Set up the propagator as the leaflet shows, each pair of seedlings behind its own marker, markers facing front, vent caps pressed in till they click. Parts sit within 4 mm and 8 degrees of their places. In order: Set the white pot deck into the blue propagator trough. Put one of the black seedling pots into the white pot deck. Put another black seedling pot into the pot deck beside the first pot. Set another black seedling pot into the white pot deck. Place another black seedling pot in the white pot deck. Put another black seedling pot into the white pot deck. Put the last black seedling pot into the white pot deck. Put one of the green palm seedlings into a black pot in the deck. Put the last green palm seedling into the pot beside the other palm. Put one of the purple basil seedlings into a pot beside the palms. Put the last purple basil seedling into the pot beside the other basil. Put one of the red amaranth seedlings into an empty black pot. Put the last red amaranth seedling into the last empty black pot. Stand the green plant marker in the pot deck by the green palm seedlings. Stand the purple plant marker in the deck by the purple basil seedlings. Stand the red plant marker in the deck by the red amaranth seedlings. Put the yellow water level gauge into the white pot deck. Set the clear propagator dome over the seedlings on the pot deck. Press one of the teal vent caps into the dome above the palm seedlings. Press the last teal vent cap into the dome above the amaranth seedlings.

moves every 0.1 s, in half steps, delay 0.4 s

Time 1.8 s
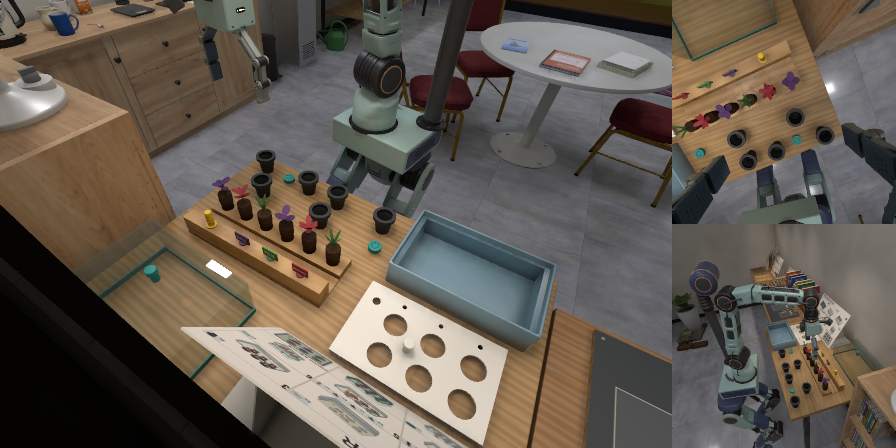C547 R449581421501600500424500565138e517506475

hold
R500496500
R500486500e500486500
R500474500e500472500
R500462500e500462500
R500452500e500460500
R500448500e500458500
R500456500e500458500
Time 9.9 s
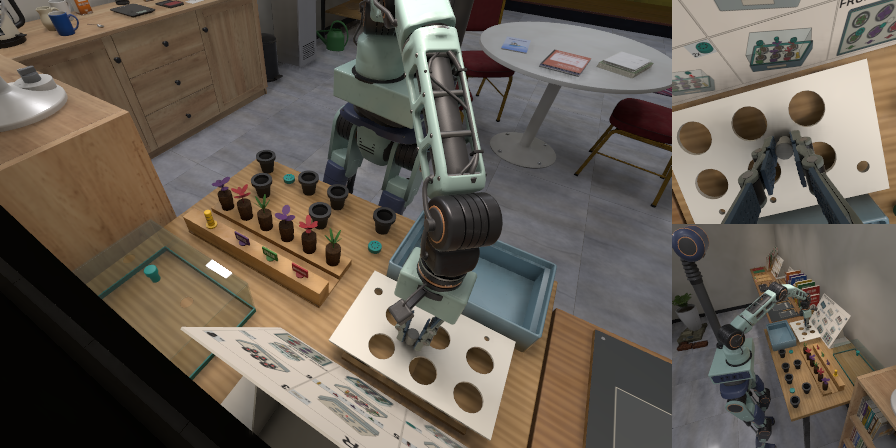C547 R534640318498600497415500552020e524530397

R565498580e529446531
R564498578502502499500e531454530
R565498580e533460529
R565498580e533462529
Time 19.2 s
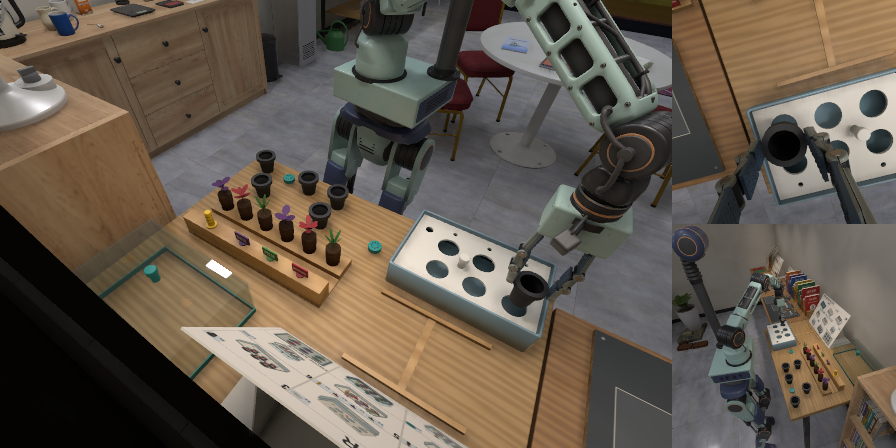C547 R588625336500600500416500554057e549517405

R500552500
R500536500
R501520502
R500510500500500500510
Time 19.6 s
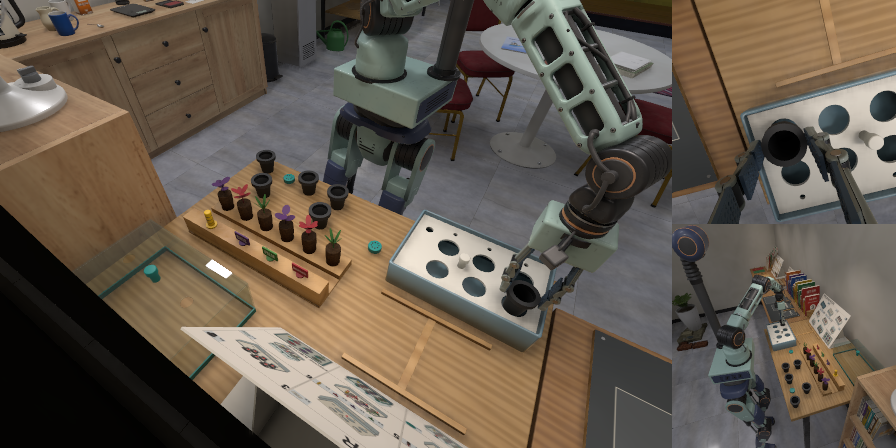C547 R588635336500600501416499554057e550521403

hold
hold
hold
hold
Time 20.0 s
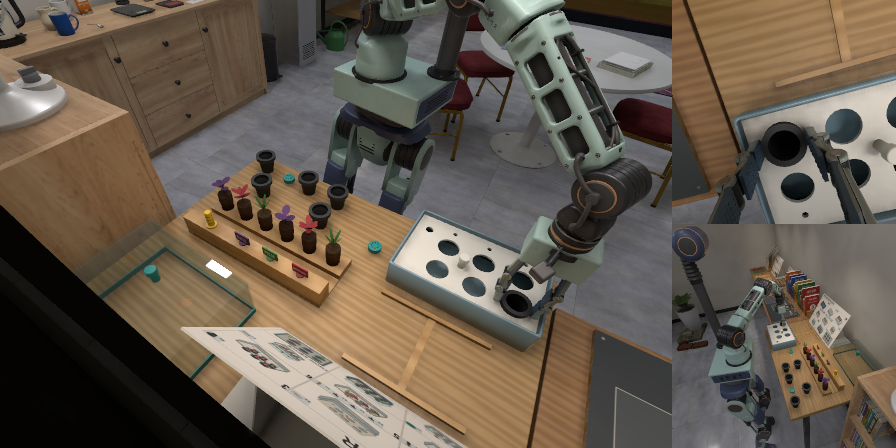C547 R588642336500600500415500553057e550526401

hold
R497476502
R491452508500500500507
R469448522
R444460538
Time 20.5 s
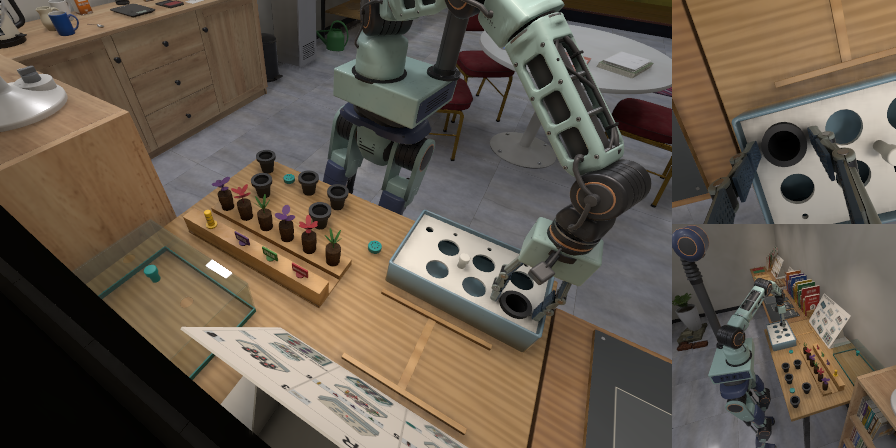C547 R588642336500600501415500553067e550527401

R425478550
R418492557
R416500558
R414500559
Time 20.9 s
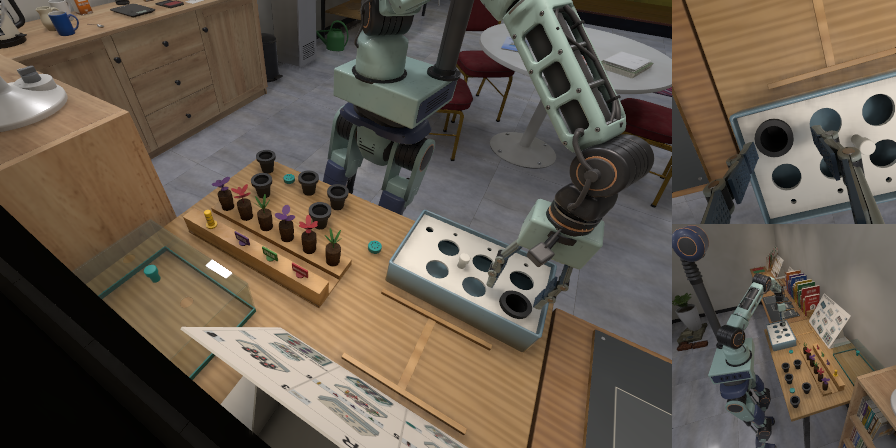C547 R583633340500600500415500553074e547519403

R414500559
R414500559
R412500559
R415500556e451470531
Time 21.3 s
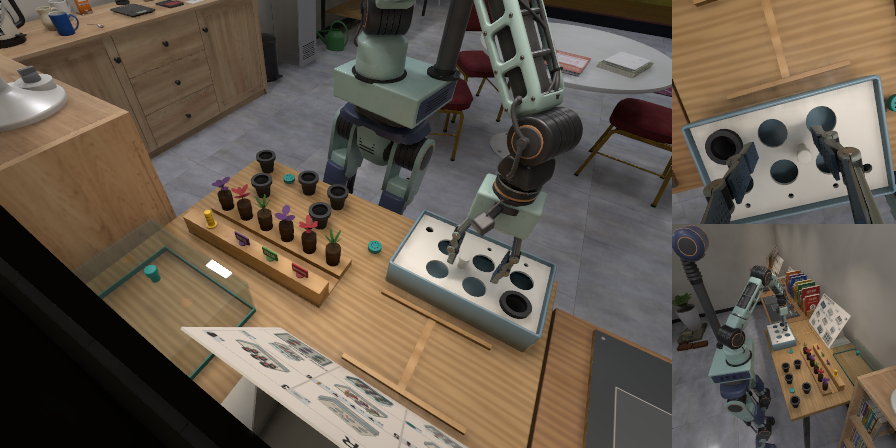C547 R565631352500600500415500553074e537505410

R414500559e449472532
R413500560
R414500559
R416500558
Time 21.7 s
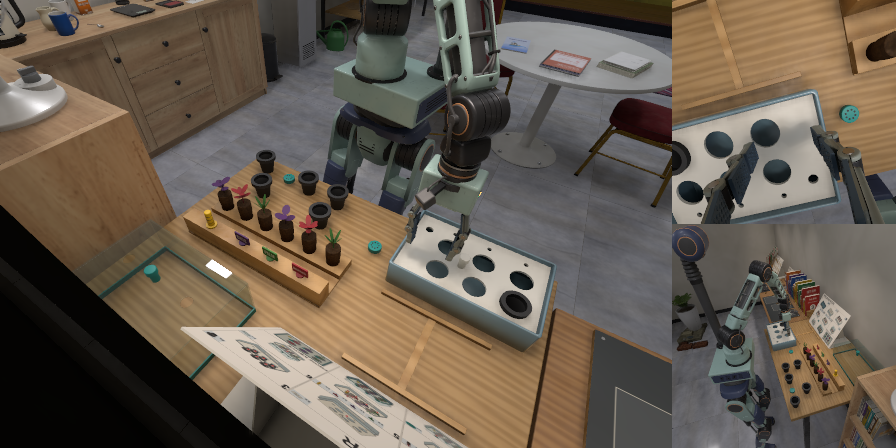C547 R546631364500600500415500553074e527496417

R415500556
R412500559
R414500559
R414500559
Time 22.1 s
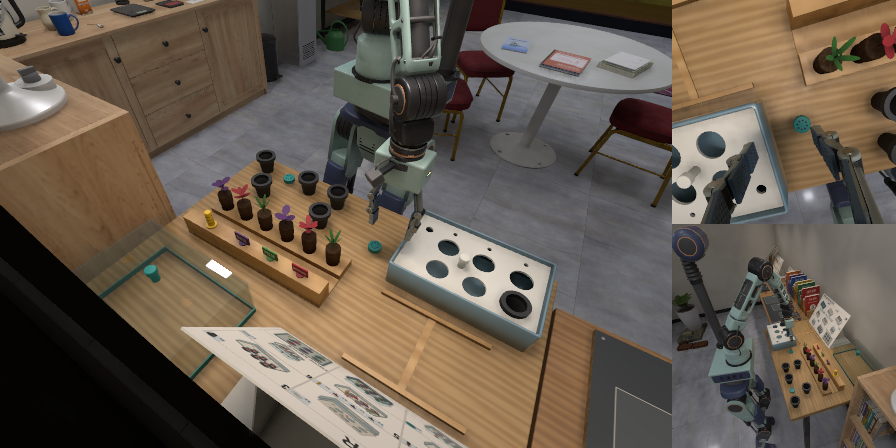C547 R528631378500600500415500553074e516489425

R414502559
R417504555
R430522547
R447542536
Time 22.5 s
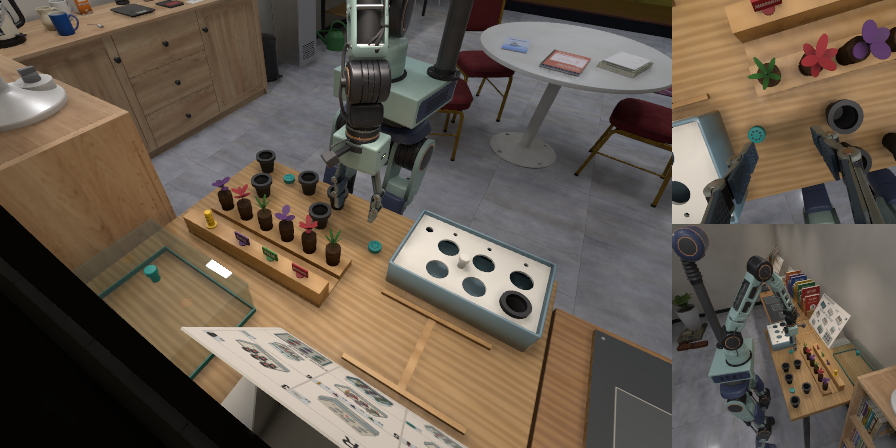C547 R509631390501600500415500553074e507485433

R472546520
R492534505
R498516501
hold
